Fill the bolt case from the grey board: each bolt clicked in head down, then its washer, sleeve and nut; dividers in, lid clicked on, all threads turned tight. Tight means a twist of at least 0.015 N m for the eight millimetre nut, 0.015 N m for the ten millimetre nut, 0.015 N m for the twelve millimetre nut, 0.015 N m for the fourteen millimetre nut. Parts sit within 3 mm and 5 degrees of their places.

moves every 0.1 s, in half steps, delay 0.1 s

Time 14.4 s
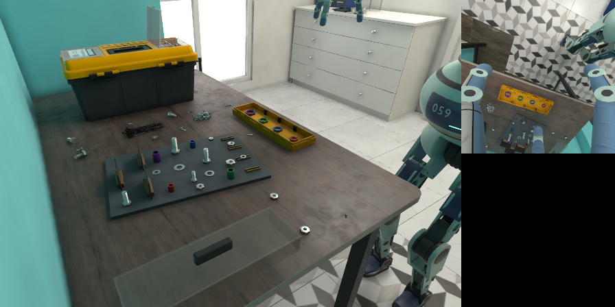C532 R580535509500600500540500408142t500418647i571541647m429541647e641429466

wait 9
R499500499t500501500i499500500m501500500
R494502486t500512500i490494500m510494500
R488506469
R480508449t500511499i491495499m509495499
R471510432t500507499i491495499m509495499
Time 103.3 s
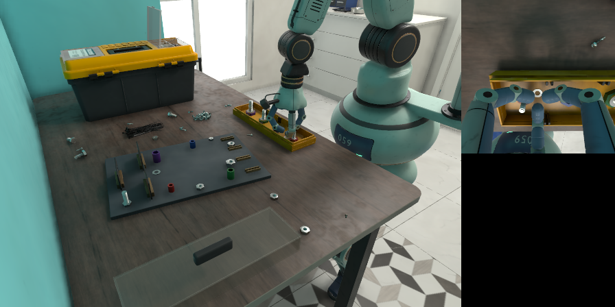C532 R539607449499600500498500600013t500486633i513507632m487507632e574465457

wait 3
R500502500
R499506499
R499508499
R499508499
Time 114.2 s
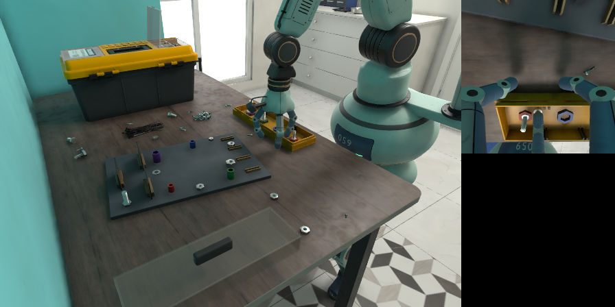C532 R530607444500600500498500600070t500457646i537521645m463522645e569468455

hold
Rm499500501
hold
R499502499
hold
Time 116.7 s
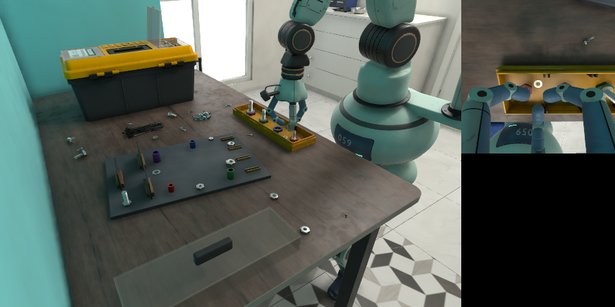C532 R540601449500600500498500600020t500479633i514508633m485508633e580462459

R500512500t500501499i498499499m502499499
R500510500t500502498i496498497m505497497
R499510499t500501499i499499499m501499499
R500512500t500503499i497499498m503498498
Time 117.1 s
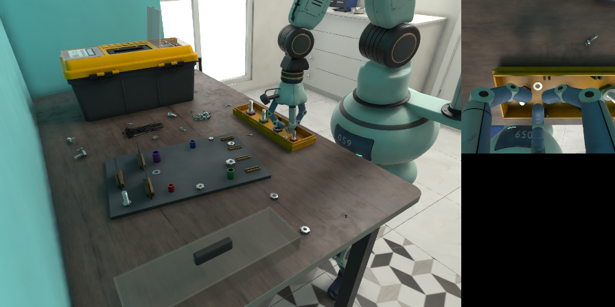C532 R540604449500600500498500600014t500482632i512507631m488507631e577463458

R500512500t500503499i497499499m502499499
R500510500t500501501i502501502m498502502
R500510500i503502502m497502502
R500510500
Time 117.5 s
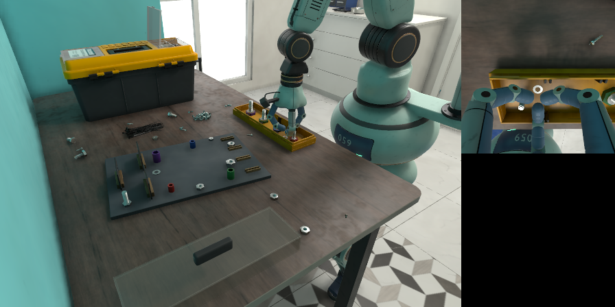C532 R540606449500600500498500600012t500484632i511507631m489507631e575464457

hold
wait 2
Rm502499500
hold
hold
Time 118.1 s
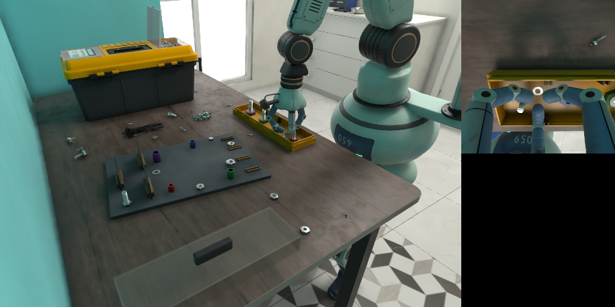C532 R540607449500600500498500600016t500484632i514508632m487508632e573465457

Rm502499500
hold
Rm502499500
hold
Rm502499500
hold
Rm502499500
hold
Rm502499500
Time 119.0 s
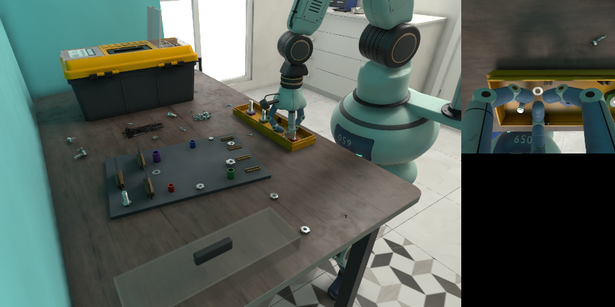C532 R540607449500600500498500600011t500484632i514508632m492505632e573465457

hold
Rm499500501
hold
Rm498501501
Rm499501501
hold
Rm500500501
hold
Rm500500501
Rm499500501
hold
Rm499500501
hold
Rm499501501
R500504500m499501501
R500508500
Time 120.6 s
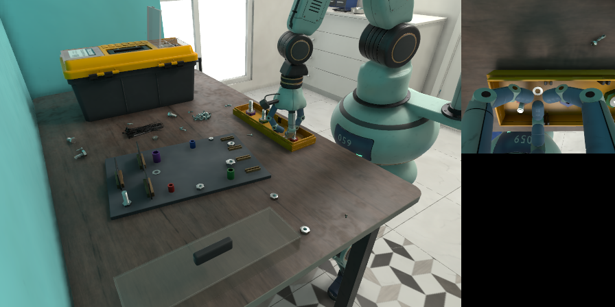C532 R540607449500600500498500600013t500484632i514508632m490506636e573465457

R499510499
R499508499m500500501
R501508499
R501508499m500500501
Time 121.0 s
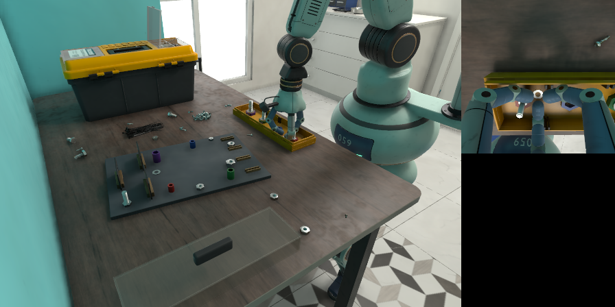C532 R539610449500600500498500600013t500484632i514508632m489506637e571466456

R500510500m499500501
R499498501
Rm498500501
R500500500m498501501
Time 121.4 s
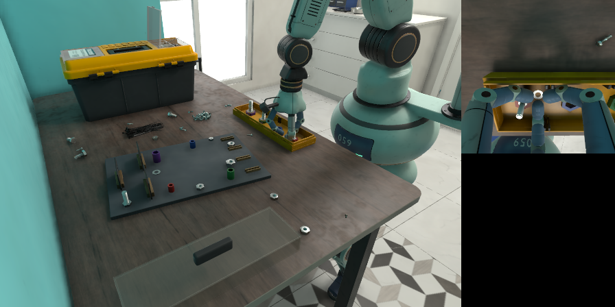C532 R539609449500600500498500600014t500484632i514508632m489506637e571466456

Rm499501501
Rm500501501
hold
Rm498502501
Rm497502502
hold
Rm496502502
hold
hold
Rm496502502
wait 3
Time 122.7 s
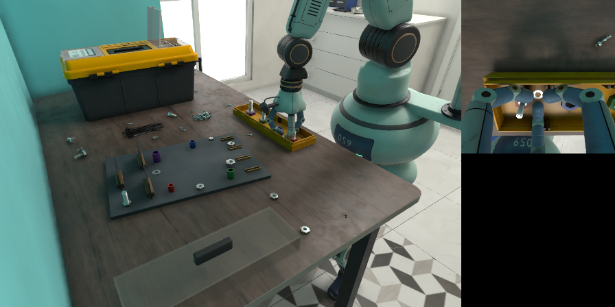C532 R539610449500600500498500600015t500484632i514508632m487507636e571466456

Rm496502502
R500504500
hold
R500504500
R500506500m496502502
hold
R500500500m496502502
hold
R500500500
Rm497502502
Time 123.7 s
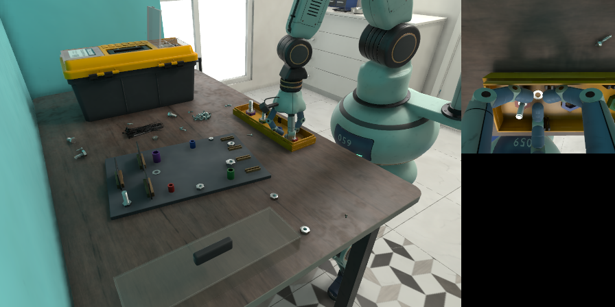C532 R539610449500600500498500600016t500484632i514508632m486508637e571466456

hold
Rm497503502
R500496500
R499486499
R499478499m497502502
R497476497m500499501
R494482497m501499500
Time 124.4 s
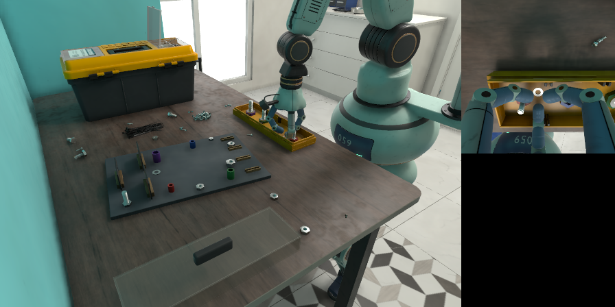C532 R539606449500600500498500600019t500484632i514508632m483511639e575464457

Rm502499500
R499498499m502499500
hold
Rm502499500
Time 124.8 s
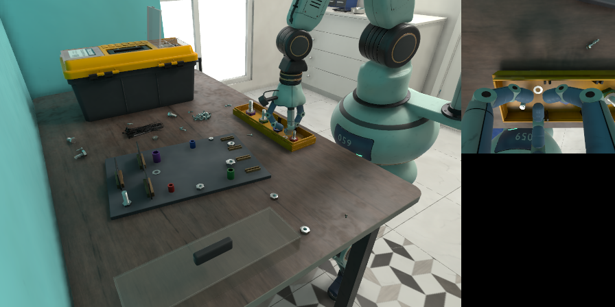C532 R539604449500600500498500600017t500484633i514508632m485509639e576464458

Rt500502502i498499501
hold
Rm502499501
Rt500502502i498499501
hold
Ri498499500m502499500
Rt500502501i498499500
Rt500502500m502499500
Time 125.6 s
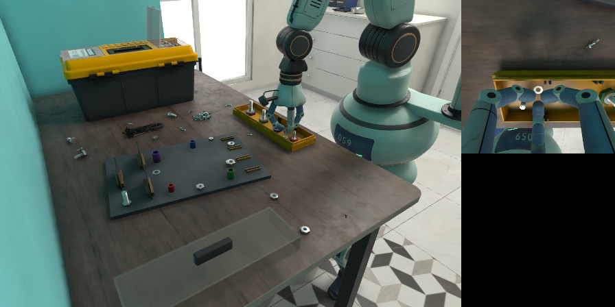C532 R539604449500600500498500600010t500488636i510506634m488507640e576464458

Rt500503500i498499500m502499500
Rt500503500
Rt500503500i498499500m502499500
Rt500503500i498499500m502499500
hold
Ri498499500m502499500
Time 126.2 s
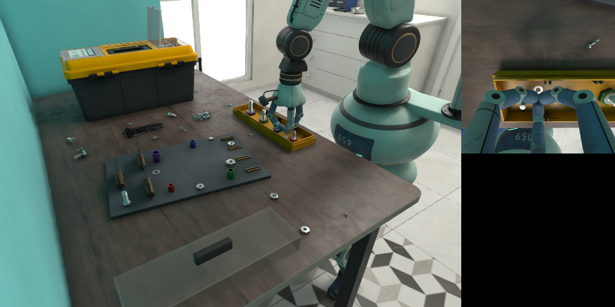C532 R539604449500600500498500600002t500492636i508505634m491506640e576464458

Rt500501500m502499500
R500502500i499498500
Rt500501500i499498500
R500502500m500500501
Ri498499500
R500502500t500501500
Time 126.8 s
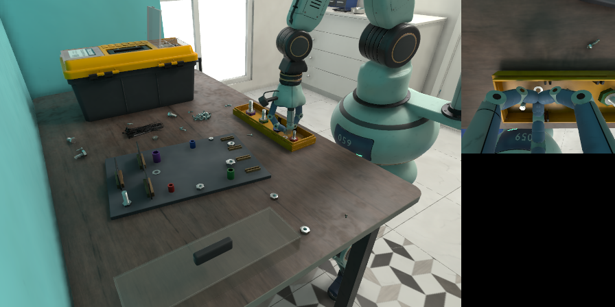C532 R539605449500600500498500600001t500492637i507504635m492505641e575464458

Ri498499500m500500501
R500502500m499500501
Ri498498500
R500502500m499500501
hold
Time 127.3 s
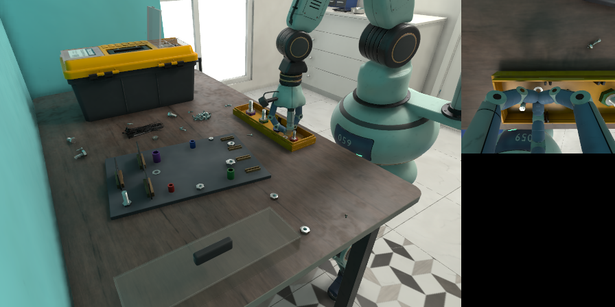C532 R539605449500600500498500600001t500492638i506504636m491505642e575464457

Rt500501500i499499500
Rm499501501
Rt500500501i499499500
Rt500496505i504501506m496502504
Rt500496505
R499498501t500495505i504502506
Rt500495504i504503505
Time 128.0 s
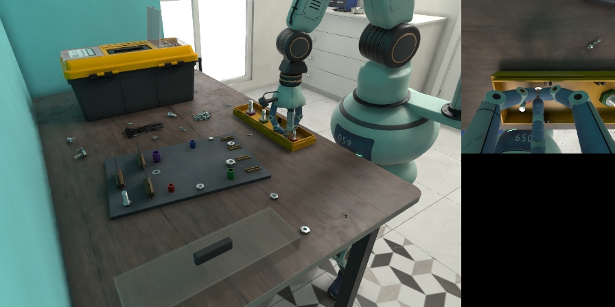C532 R539605449500600500498500600010t500488644i510505643m486508647e575464457

R500500500
Rt500498502
hold
Rt500496500i503502500m497502500
hold
Rt500497500
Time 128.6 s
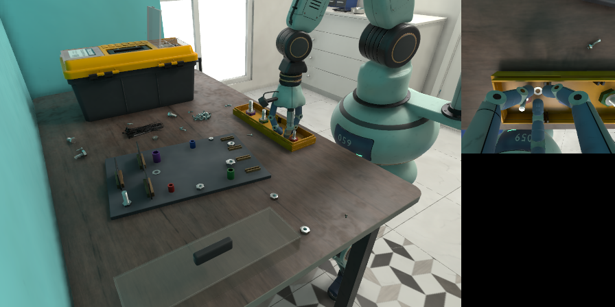C532 R539605449500600500498500600018t500483647i514509646m485508647e575464457

hold
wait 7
R501502501
R501504501
R500506500
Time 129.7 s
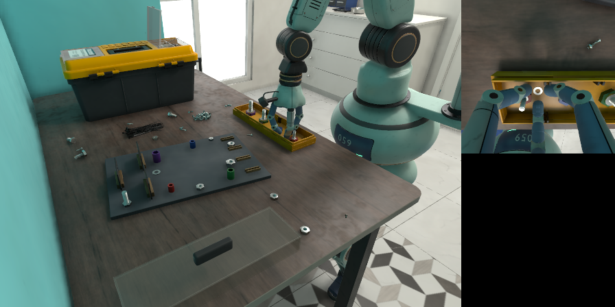C532 R539606449500600500498500600022t500481647i516510646m483510647e575464457

R500506500
R500506500
R500506500
R500504500
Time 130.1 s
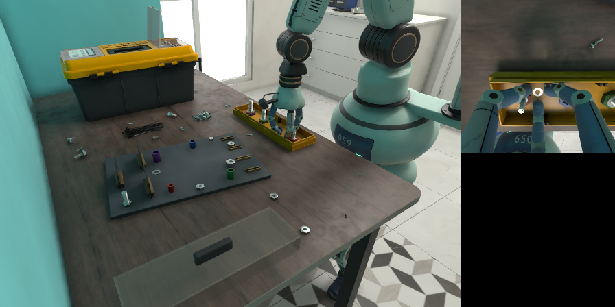C532 R539607449500600500498500600022t500481647i516510646m483510647e574465457

R500500500
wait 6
R499502499
Rm501500500
hold
R500502500
hold
Rt500502501i498499500m502498500
hold
hold
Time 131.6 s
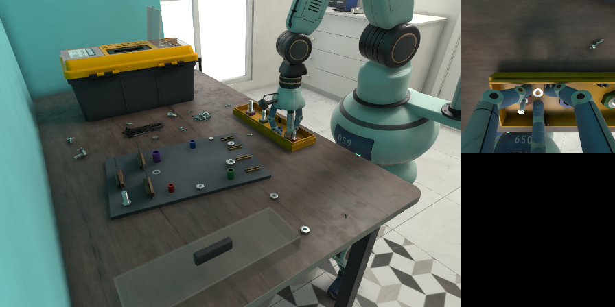C532 R539607449500600500498500600020t500482647i515509646m485509647e574465457

Ri498499500
Ri498499500
Ri498499500
Ri498499500
Ri498499500
Ri498499500
Ri498499500
Ri498499500
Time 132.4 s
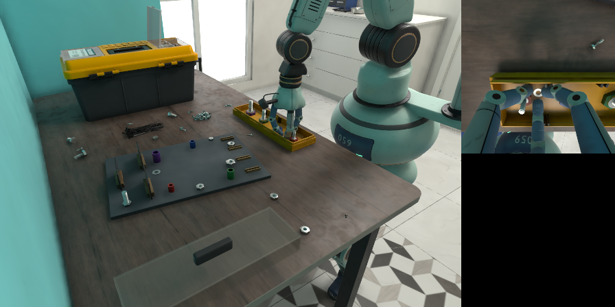C532 R539607448500600500498500600015t500483647i511507646m486508647e574465457

Ri498498500
hold
Ri498499500
Ri498499500
R500502500i498499500
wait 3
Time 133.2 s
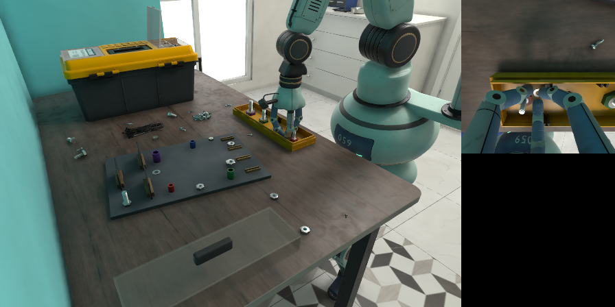C532 R539607448500600500498500600012t500483647i507505646m486508647e574465457

hold
R500498503
hold
R500498500
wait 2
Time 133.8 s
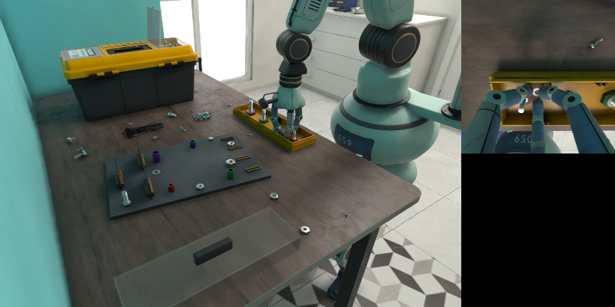C532 R539606449500600500498500600012t500483647i507504646m486508647e574465457

hold
Rt500502499i506503500m501499500
Rm501500500
hold
hold
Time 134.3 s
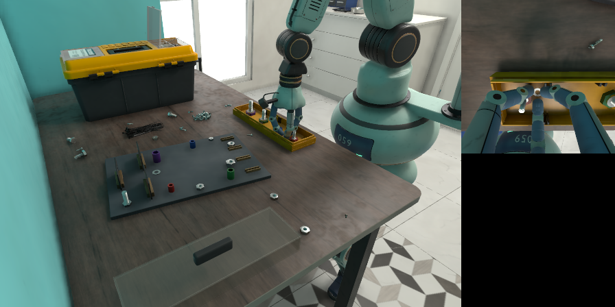C532 R539606449500600500498500600013t500485647i512507646m486508647e574465457

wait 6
R503502500
R503504500
R500504500
hold
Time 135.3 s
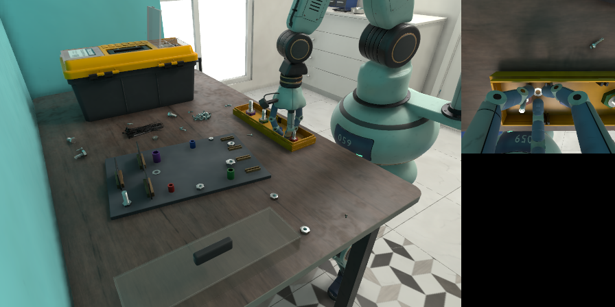C532 R539607449500600500498500600015t500485647i513507646m487508647e574465457

hold
Rt500499500
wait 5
Rt500503500i498499500m502499500
hold
Ri498499500
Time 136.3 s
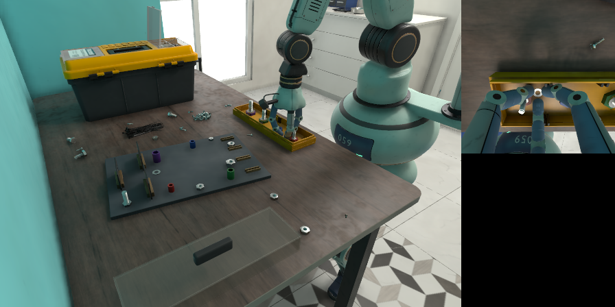C532 R539607449500600500498500600013t500485646i512507646m487507647e574465457

Rt500503500i498499500m502499500
Rt500503500i498499500m502499500
Ri498499500m502499500
Rt500503500i498499500m502499500
Ri498499500m502499500
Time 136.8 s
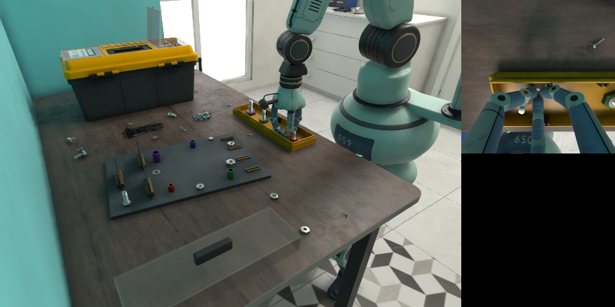C532 R539607449500600500498500600005t500491646i509505647m490506647e574465457

Rt500502500i498499500m502499500
Ri498499500m502498500
Ri498499500m502498500
hold
Ri497499500m503499500
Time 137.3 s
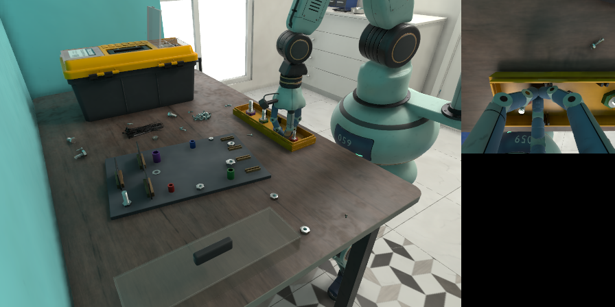C532 R539607449500600500498500600002t500491647i508504647m492504647e574465457

hold
R501502501i497499499m504499499
Ri496499498m504499498
R503504500
hold
R501502501
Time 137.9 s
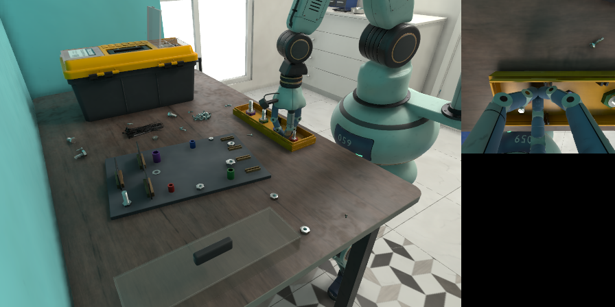C532 R539607449500600500498500600001t500491647i507504647m493504647e574465457

R501498501t500502500
R501494501t500502499
R500494500
R500496500t500501499
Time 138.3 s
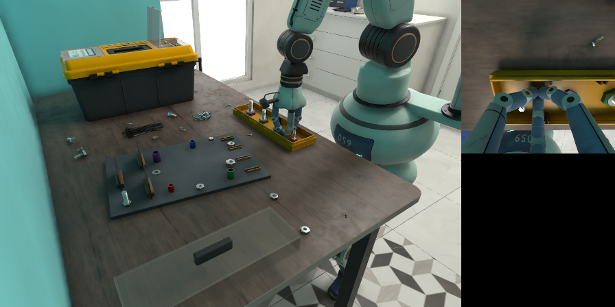C532 R539606449500600500498500600001t500491647i507504647m493504647e575464457

hold
hold
R500498500501500499500t500496501i495497495m505498495
R500496500504500496500t500473500i489494482m511494482
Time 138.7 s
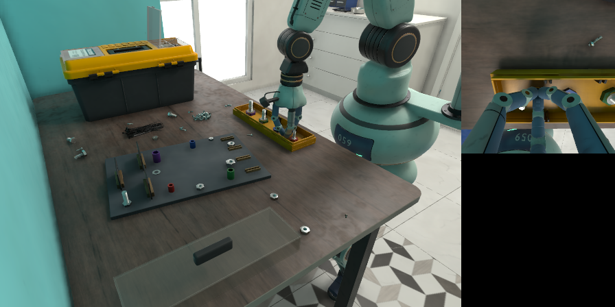C532 R539606449500600500498500600001t500491647i507504647m493504647e575464457

Rt500467499i492495485m508495485
Rt500477499i499501487m501501487
Rt500494498i500504490m500503490
Rt500504498i498503491m502502491
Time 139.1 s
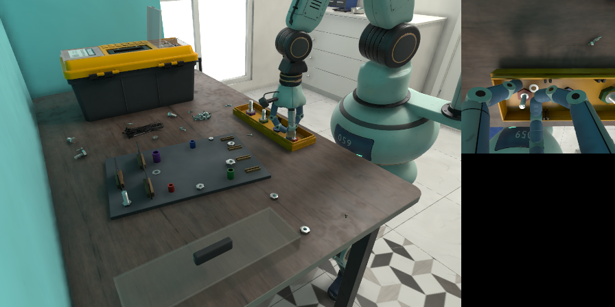C532 R539605449502600502498498600019t500461647i506501634m494501634e575464457

Ri498501495m502501495
R500502500
R500504500i498501499m502500499
R500504500t500502499
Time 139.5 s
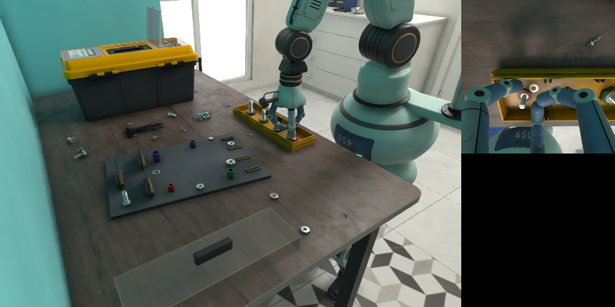C532 R539605449502600502498498600017t500466645i507502629m493503629e575464457

R500506500t500512494i505505503m495504503
R500506500t500518490
R500504500t500516491i505504503
Rt500509494
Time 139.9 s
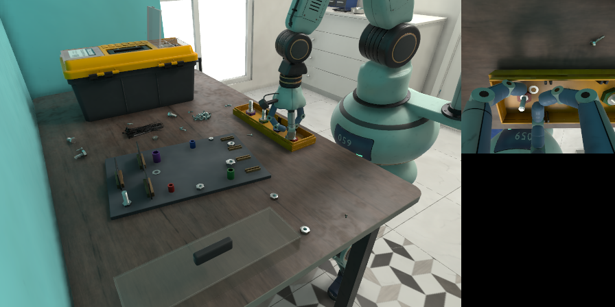C532 R539606449502600502498498600014t500480638i511506631m489506631e574465457

Rt500504496
hold
R500498500t500495499i505503501m495503501
R500490500497500503500t500482500i515509500m484509500
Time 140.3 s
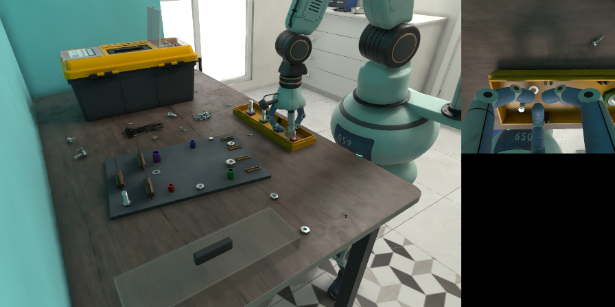C532 R539607449502600502498498600012t500486632i513507632m488507632e574465457

R500482500496500504500t500480506i524514513m475514513
R501476501t500479512m479512513
R499474499t500486512
R494478494
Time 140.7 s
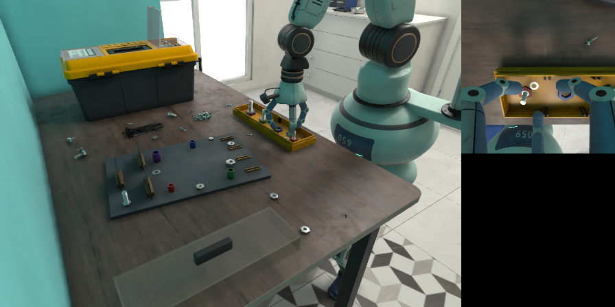C532 R539602449500600500498500600067t500460643i536521645m463521645e579462459

R489486492
R483492486t500499500
R480498483
R479500482
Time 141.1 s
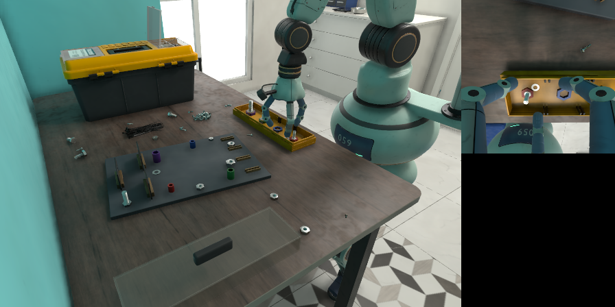C532 R536599446500600500498500600070t500457646i537522645m462522645e579462459

R480502483
R481500485
R483500486
R486500489
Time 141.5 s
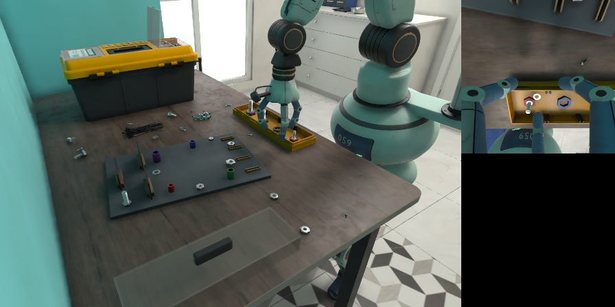C532 R532599443500600500498500600070t500457646i537522645m462522645e577463457

R490500493
R493500493
R496500496
R499502499
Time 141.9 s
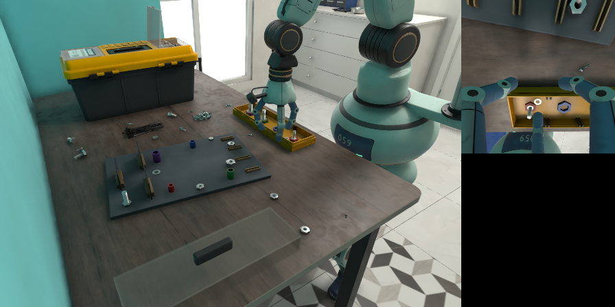C532 R530600441500600500498500600070t500457646i537522645m462522645e575464456

R500504500
R500508500
R500512500
R500518500
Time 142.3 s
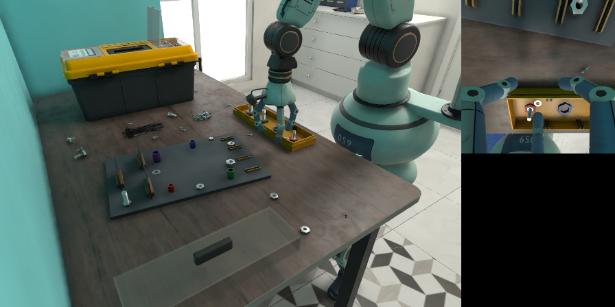C532 R530601441500600500498500600070t500457646i537522645m462522645e575465456

R500520500
R500518500
R500516500
hold
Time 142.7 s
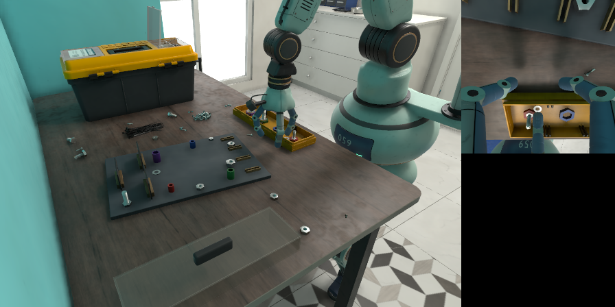C532 R530605441500600500498500600070t500457646i537522645m462522645e571467455

hold
hold
R503504500
R503506500
R501506499
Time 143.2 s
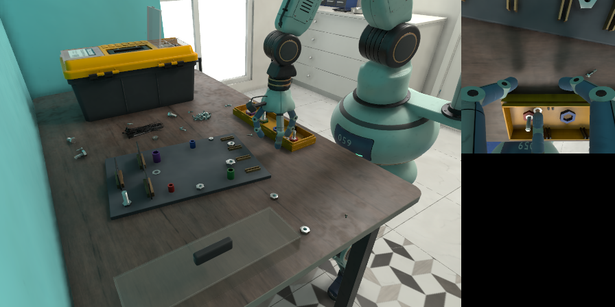C532 R530606441500600500498500600070t500457646i537522645m462522645e570467454

R500506500
R499504501
R497502506
R496502507
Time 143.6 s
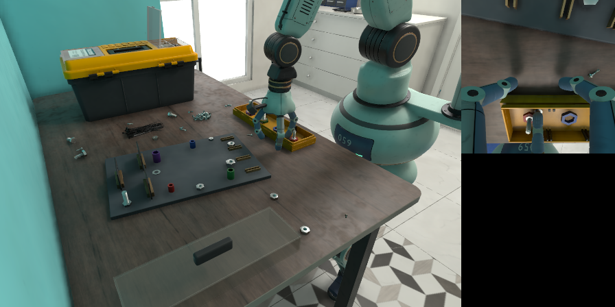C532 R530607441500600500498500600070t500457646i537522645m462521645e570468454

R497502506m501501501
R500502506
R501502507
Rm500502501
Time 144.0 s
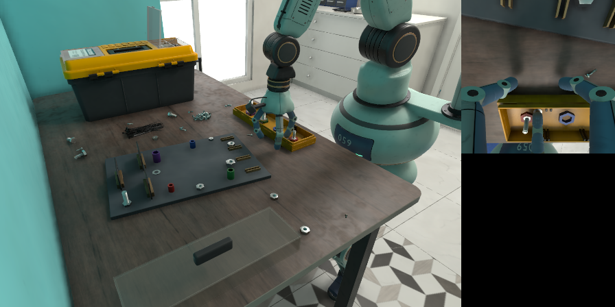C532 R530607443500600500498500600069t500457646i537522645m463521645e569468455

R500502503
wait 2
R501502501m499503501
R503502503
Rm498503501
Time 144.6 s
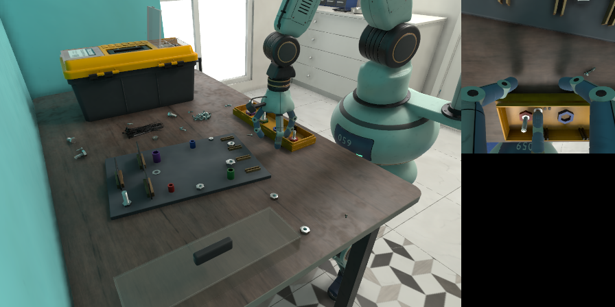C532 R530607443500600500498500600069t500457646i537522645m464521646e570467455

R501502501
R501502501
Rm497502500
hold
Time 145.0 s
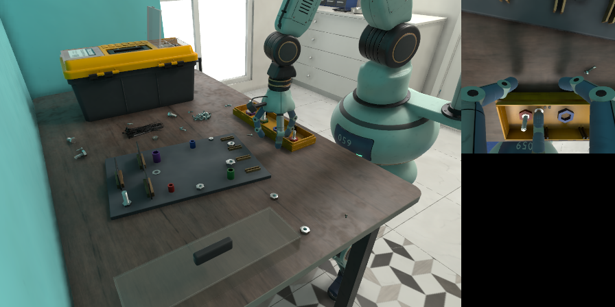C532 R531607444500600500498500600070t500457646i537522645m463522646e570467455

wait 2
Rm499500500
hold
R499500499m500499501
hold
